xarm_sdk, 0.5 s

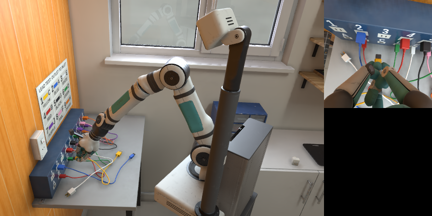R 600 254 113, 44 35 -82, -5 -91 -41, 15, tips 0 24 107, -23 9 81, 8 11 144, 4 -7 129, -11 -8 144. Base. Camera -285 824 944, 51 -71 -48, -80 -60 5
arm.set_servo_cartesian([599.9, 254.4, 113.3, -153.3, -22.8, -14.1])
arm.set_gripper_position(79)
arm.move_thumb(0.0, 23.7, 107.1)
arm.move_index(-22.6, 9.2, 81.4)
arm.move_middle(8.0, 11.1, 144.5)
arm.move_ring(4.0, -7.5, 128.8)
arm.move_little(-11.1, -7.8, 144.0)
base.move(0.0, 0.0, 0.0)

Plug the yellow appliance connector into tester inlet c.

arm.set_servo_cartesian([630.2, 265.0, 47.8, -153.7, -23.3, -16.3])
arm.set_gripper_position(95)
arm.move_thumb(0.0, 28.3, 100.2)
arm.move_index(-19.5, 6.9, 93.6)
arm.move_middle(-7.3, -3.9, 130.4)
arm.move_ring(8.2, -11.6, 122.5)
arm.move_little(6.2, 4.4, 130.1)
base.move(-0.1, 0.0, 0.0)
